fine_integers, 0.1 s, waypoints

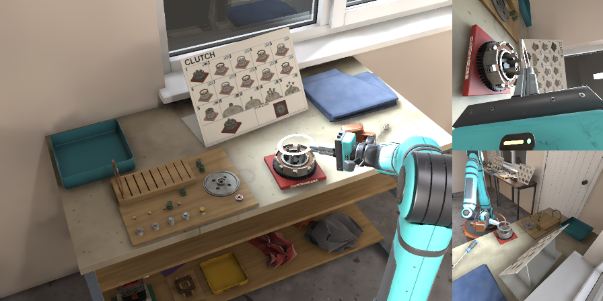R 535 -293 115, 93 33 -18, 17 6 98, 0. Camera -161 671 1103, 57 -50 -65, -68 -74 -2
53521,-29345,11491,11363,16064,13438,38

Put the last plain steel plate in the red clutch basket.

53486,-29355,10655,11360,16057,13449,8
